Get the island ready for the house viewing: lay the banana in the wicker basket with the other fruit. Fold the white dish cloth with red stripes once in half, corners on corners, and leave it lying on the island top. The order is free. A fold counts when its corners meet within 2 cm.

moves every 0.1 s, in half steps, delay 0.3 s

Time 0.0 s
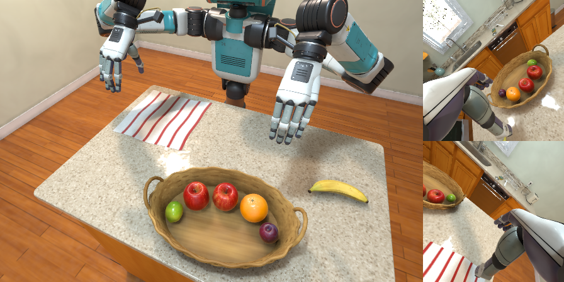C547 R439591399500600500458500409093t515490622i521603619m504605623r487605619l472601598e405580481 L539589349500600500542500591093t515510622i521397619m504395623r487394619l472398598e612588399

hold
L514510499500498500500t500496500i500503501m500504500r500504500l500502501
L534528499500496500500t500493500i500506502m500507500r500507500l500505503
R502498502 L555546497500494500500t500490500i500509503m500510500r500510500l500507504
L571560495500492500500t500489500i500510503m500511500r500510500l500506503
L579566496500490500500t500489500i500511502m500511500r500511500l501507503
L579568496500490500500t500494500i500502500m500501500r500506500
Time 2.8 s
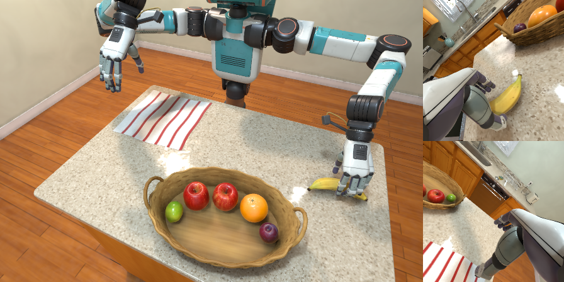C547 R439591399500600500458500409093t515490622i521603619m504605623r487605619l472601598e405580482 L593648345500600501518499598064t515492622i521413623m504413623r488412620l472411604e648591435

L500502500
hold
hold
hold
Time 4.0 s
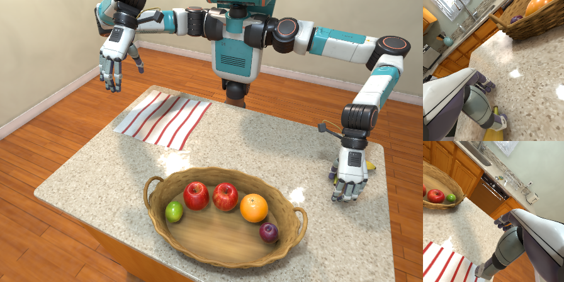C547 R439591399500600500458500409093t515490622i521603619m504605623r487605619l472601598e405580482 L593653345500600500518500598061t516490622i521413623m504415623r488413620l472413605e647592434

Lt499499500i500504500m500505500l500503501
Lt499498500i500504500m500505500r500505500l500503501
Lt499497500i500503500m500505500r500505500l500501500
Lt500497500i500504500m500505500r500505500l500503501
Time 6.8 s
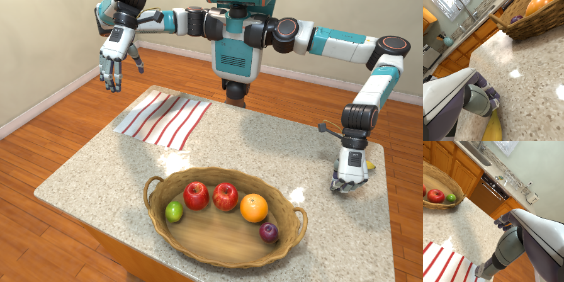C547 R439591399500600500458500409093t515490622i521603619m504605623r487605619l472601598e405580482 L593653345500600500518500598000t515456621i521447620m504450622r488449620l472446607e647592434

L502450502500498500500t500531501i499477501m500471499l501475497
L507446509500496500500i500484499m500483497
L515448516500492500500t500507498m500492498r500495499l501494498
L525462527500486500500t500502499r500498499
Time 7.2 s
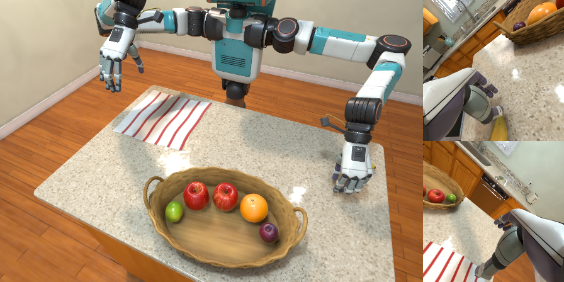C547 R439591399500600500458500409093t515490622i521603619m504605623r487605619l472601598e405580482 L593646345500600500518500598040t515480623i522424624m504425625r487420621l470422607e648592435

L537476534500482500500e518478540
L540488538500480500500e519482546
L542496540500480500500
L542500540500478500500
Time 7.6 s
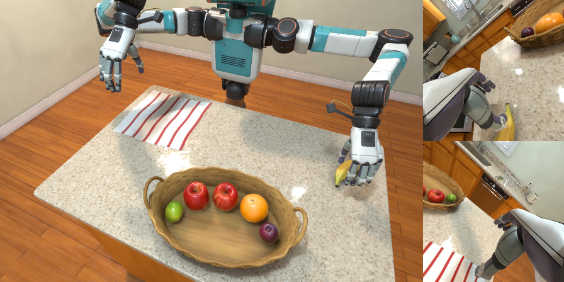C547 R439591399500600500458500409093t515490622i521603619m504605623r487605619l472601598e405580482 L597637350500600500510500600063t515492622i521413623m504413623r487413620l472412605e650588439

L540500540502478500500
L538498538502482500500
L535498534500484500500
L525498527500486500500
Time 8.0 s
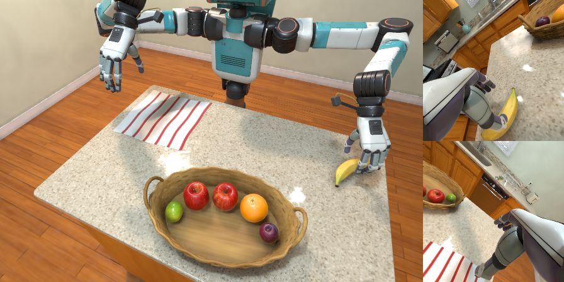C547 R439591399500600500458500409093t515490622i521603619m504605623r487605619l472601598e405580481 L607636359500600500493500600064t515492622i521413623m504413623r487412619l472412605e654583449

L518498518500490500500
hold
L502500502
hold
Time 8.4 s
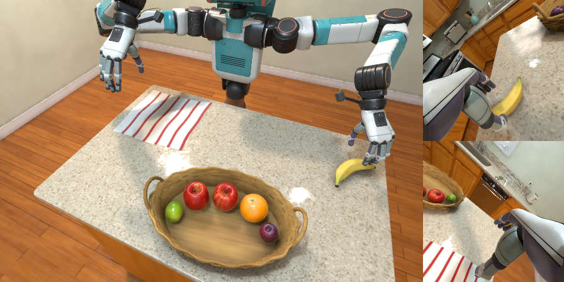C547 R439591399500600500458500409093t515490622i521603619m504605623r487605619l472601598e405580481 L613636365500600500482500598064t515492622i521413623m504413623r487412619l472412605e655579458

hold
L500520500500498500500
L498544498
L496556498500496500500
L494556497
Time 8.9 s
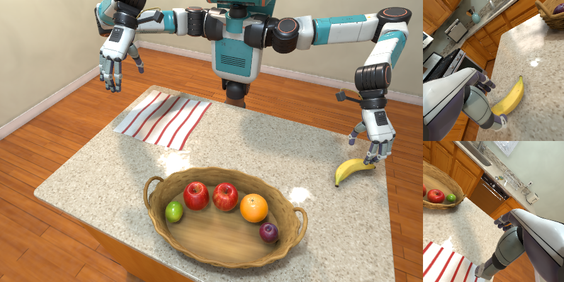C547 R439591399500600500458500409093t515490622i521603619m504605623r487605619l472601598e405580482 L614636366500600500480500598064t515492622i521413623m504413623r487412619l472412605e655578459

L494550497500498500500
L498544498500496500500
L498526500
hold
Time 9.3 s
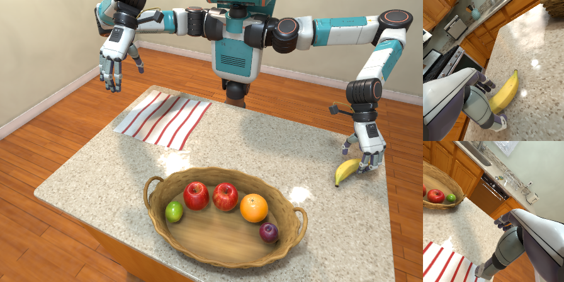C547 R439591399500600500458500409093t515490622i521603619m504605623r487605619l472601598e405580482 L613649365500600500478500598064t515492622i521413623m504413623r487412619l472412605e655580456

L500500502
hold
hold
hold
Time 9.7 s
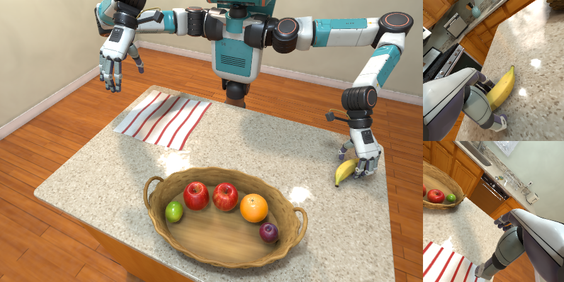C547 R439591399500600500458500409093t515490622i521603619m504605623r487605619l472601598e405580482 L613653365500600500477500597064t515492622i521413623m504413623r487412619l472412605e654581453

Lt500497500i500506500m500504500r500504500l500503501
Lt500493500i500509500m500507500r500507500l500506502
Lt500490500i500511500m500510500r500510500l501509502
Lt500490500i500511500m500511500r500511500l501510502
Li500499500m500511500r500511500l500511501
Lt500495500m500505500r500505500l500508501
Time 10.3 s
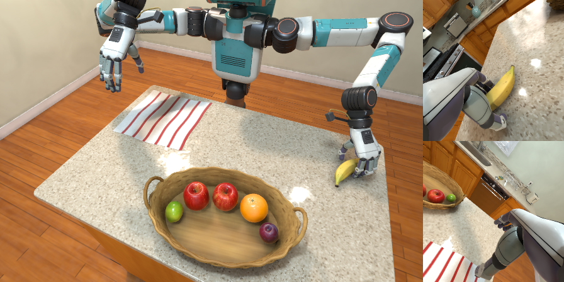C547 R439591399500600500458500409093t515490622i521603619m504605623r487605619l472601598e405580482 L613653365500600500477500597054t515488622i521420623m504418623r487417619l472416606e654581453

Lt500495500m500504500r500505500
Lt500494500m500503500
Lt500500499i500506500r500502500
Lt500494498i499509500m500503500l500502500
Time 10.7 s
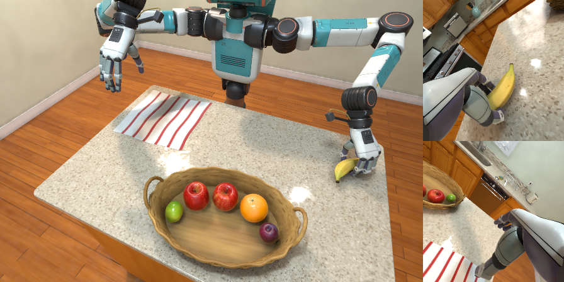C547 R439591399500600500458500409093t515490622i521603619m504605623r487605619l472601598e405580482 L613653365500600500477500597039t515480622i521422623m504429623r487428619l472428608e654581453

Lt501487496i499512499m500505499r500503499
Lt501486496i500509499m500505498
Lt501483495i500510498m500507498l500502500
Li500509499l500504500
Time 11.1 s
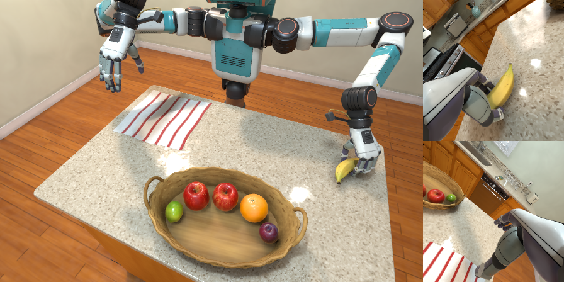C547 R439591399500600500458500409093t515490622i521603619m504605623r487605619l472601598e405580482 L613653365500600500477500597034t516477622i521425623m504431623r487430620l473429608e654581453

hold
Ll500501500
Ll500501500
L500486500
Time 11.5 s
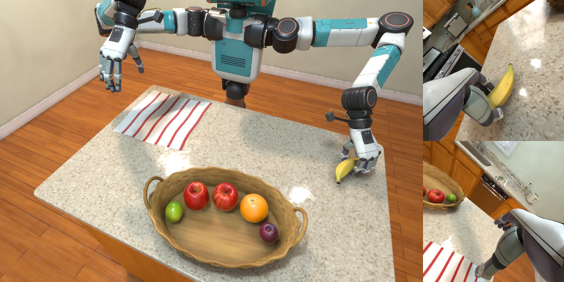C547 R439591399500600500458500409093t515490622i521603619m504605623r487605619l472601598e405580482 L613654365500600500477500597030t516476621i521429622m504434622r487432619l472432608e654581453

L500464500
L500450502
L500446502
L500460500
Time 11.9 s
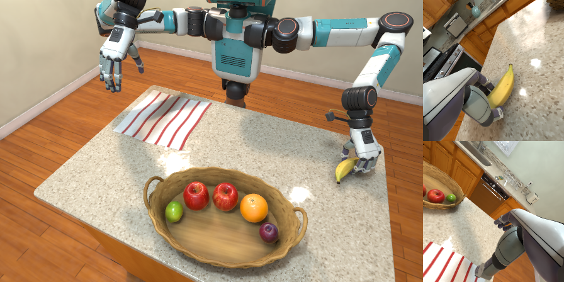C547 R439591399500600500458500409093t515490622i521603619m504605623r487605619l472601598e405580482 L613653365500600500477500597029t516476621i521429623m504434622r487432619l472433608e654581453

L500482500
hold
hold
L477488490500506500500
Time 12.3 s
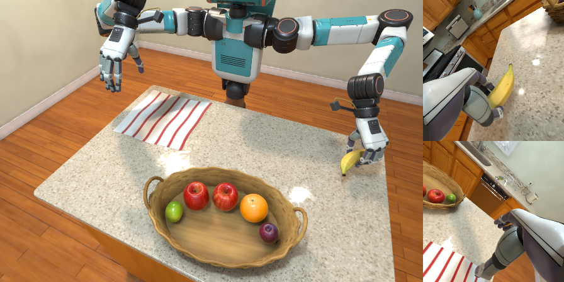C547 R439591399500600500458500409093t515490622i521603619m504605623r487605619l472601598e405580482 L613643365500600500477500597029t516476621i521429623m504434622r487432619l472433608e655579456

L454480477500510500500t500484496l501501500
L433474465500514498500
L420468460500516500500
L416466459500518500500
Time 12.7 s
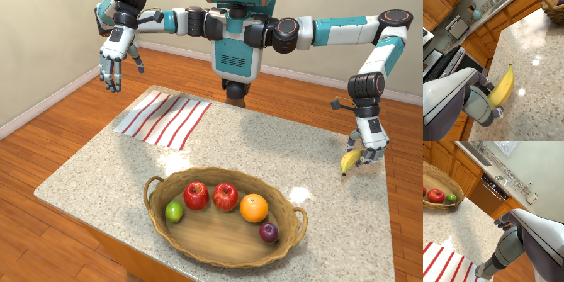C547 R440591400500600500458500409093t515490622i521603619m504605623r487605619l472601598e405580482 L611641364500600500478500598029t516476621i521429623m504434622r487432619l472433608e655580454

L416466459500518500500t500486496i500507499
L414466457500518500500t499487496i500506499
L414466457498520500500
L414470457498520500500m500504499e445530424
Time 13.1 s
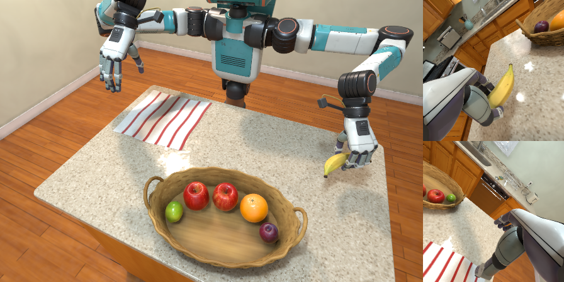C547 R439591399500600500458500409093t515490622i521603619m504605623r487605619l472601598e405580482 L592634354500600501492500600029t516476622i521429623m504434622r487432619l473433608e648590435

L414474457500518500500e441524428
L412476457500518500500e437520431
L410480457498518500500
L410484457498518502500
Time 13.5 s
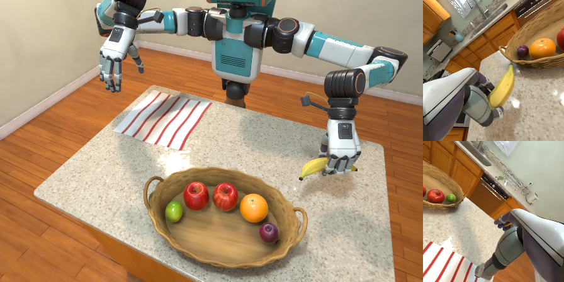C547 R439591399500600500458500409093t515490622i521603619m504605623r487605619l472601598e405580482 L575628346500600500505500600029t515476621i521430623m504434622r487432619l473433608e639596422

L412488457500520502500t501486496m501505499l499500500
L412492455498520500500
L410496455498518500500
L410500457498518500500
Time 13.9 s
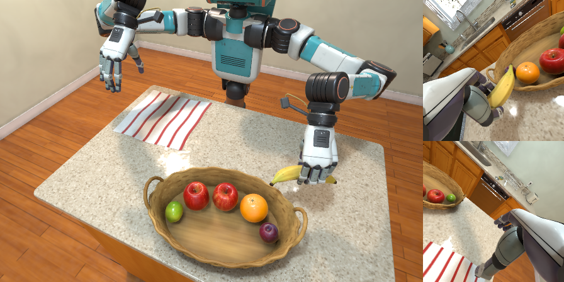C547 R439591399500600500458500409093t515490622i521603619m504605623r487605619l472601598e405580481 L553624335500600501521499598029t515476621i521430623m504434623r487432619l473433608e619601404

L410504457498520500500t500487496i500505499m500504498l500501500
L410504457498520502500t500488497
L412506457498518502500e414490475
L414514457498518500500t501486496i500506499
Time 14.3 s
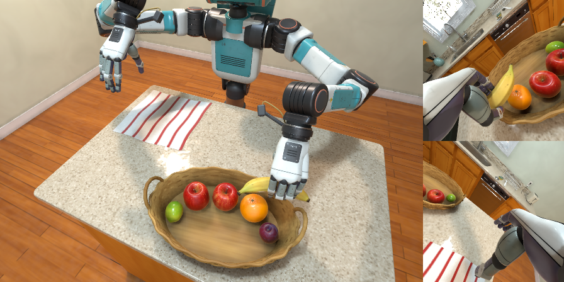C547 R439591399500600500458500409093t515490622i521603619m504605623r487605619l472601598e405580481 L533624325501600501535499594029t515476622i521430623m504434623r487432619l472433608e600602395

L418524460498518500500t501485496m500505499
L439546470498512502500t501483495i500508499m500506498l501503500
L466564480498506502500
L489576491l500502500
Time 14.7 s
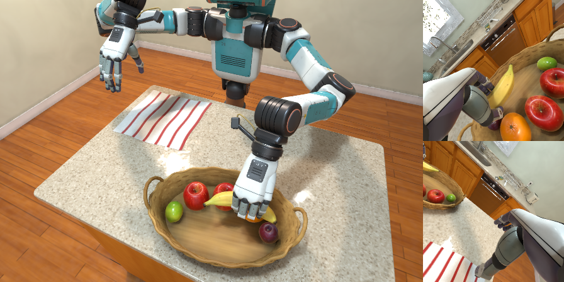C547 R439591399500600500458500409093t515490622i521603619m504605623r487605619l472601598e405580482 L513626315501600501549499587029t515476622i521430622m504434623r487432619l472433608e579600390

L498574498i500507499l500501500
L502560500500500500500t500485496m500506499
L502542502
L500532502t500486496i500506499
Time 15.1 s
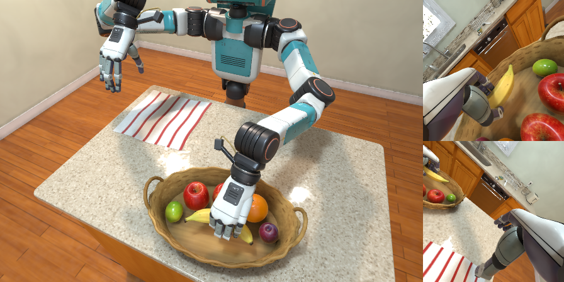C547 R439591399500600500458500409093t515490622i521603619m504605623r487605619l472601598e405580482 L506639311500600500553500585029t516476622i521430623m504434623r487432619l472434608e574605391

L500526500t500487497m500505498
L502516500t500489497i500504499m500504498r500500501
L502504502t500490498i500504500
Lt500491498i500503500
